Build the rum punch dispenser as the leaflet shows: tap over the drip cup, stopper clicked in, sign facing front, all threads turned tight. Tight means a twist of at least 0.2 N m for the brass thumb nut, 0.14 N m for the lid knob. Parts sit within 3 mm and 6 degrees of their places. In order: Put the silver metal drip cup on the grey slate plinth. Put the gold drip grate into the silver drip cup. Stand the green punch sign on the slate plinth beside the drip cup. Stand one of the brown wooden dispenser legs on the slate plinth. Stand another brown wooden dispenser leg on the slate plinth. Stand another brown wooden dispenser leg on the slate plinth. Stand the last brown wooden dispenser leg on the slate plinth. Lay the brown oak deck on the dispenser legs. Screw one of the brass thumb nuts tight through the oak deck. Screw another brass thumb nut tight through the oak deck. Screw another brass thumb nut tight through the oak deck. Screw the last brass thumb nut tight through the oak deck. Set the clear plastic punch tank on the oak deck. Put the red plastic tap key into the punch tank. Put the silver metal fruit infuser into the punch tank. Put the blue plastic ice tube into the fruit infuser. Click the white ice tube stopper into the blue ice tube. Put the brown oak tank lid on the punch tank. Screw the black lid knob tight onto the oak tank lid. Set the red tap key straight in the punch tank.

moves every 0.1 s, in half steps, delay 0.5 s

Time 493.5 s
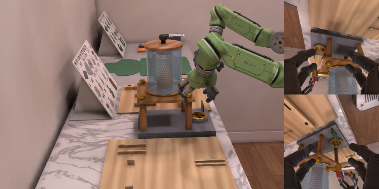C520 R565621665473582449588500453060t519463646i518539646m482539646r482461647e642593654 L543622575488582556402500479062t519538647i518460647m482461647r482539647e624594541

R486486458501490502500t500501500i500498500m500498500r500503500 Lt500503501i500496501r500504501
R488486459500490500500t500508498i500489497m500489497r500512497
R488486459502488499500t500501500i500499500m500499500r500502500
R488484459502488499500t500503500i500495499m500495499r500505499
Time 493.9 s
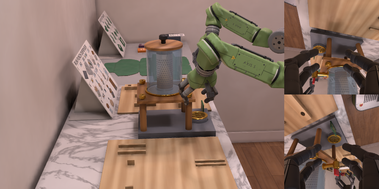C520 R562620657477582448591500459038t519474646i518528646m482527647r482472647e639592652 L542622575488582556402500479049t519533646i518468646m482468646r482532646e624594541

R488482458501488502500t500497502i500504502m500504502r500495502
R490484459501488502500t500498501
R490484459500488500500
R490482459500488500500
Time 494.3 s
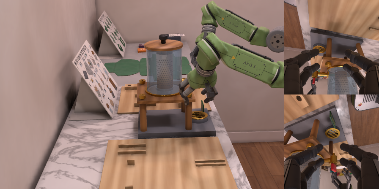C520 R559617648481582447594501467028t519478645i518521645m482521645r482480645e636590651 L542622575488582556402500479055t519536647i518465647m482465647r482535647e624594541

R492482458500486500500
R493482460502486499500
R491482461502486499500
R490482459500486500500
